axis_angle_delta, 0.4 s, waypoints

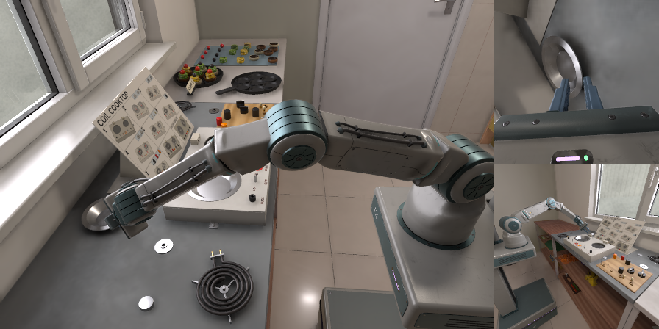R 841 15 52, 55 -44 -70, -56 43 -71, 21. Base. Camera 422 573 668, 11 -79 -60, -99 -10 -4

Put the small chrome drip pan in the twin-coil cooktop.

position: 2.0 -1.4 -2.7; rotation: 0.94 -0.32 0.09 0.1
base: 0.0 0.0 0.0
